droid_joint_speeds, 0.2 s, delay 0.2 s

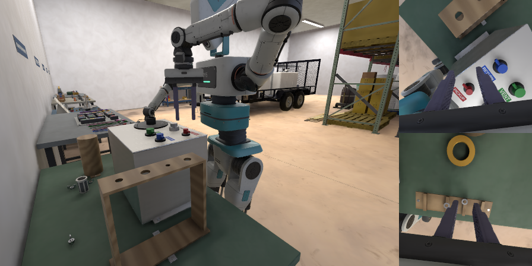R joints 81 72 -119 102 -103 54 24, 367 -414 55, 0 -1 -100, 19 -98 1, 32. L joints 142 52 -123 125 -60 82 -47, 342 221 389, 0 0 -100, 95 -33 0, 47. Torso joints 399. Base. Camera 576 847 522, -40 -87 -28, -91 42 -2

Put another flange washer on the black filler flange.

[-0.15, -0.09, -0.01, -0.16, 0.07, -0.18, -0.08, 0.75, 0.00, 0.00, 0.00, 0.00, 0.00, 0.00, 0.00, 0.64, 0.000, 0.000, 0.000, 0.00]
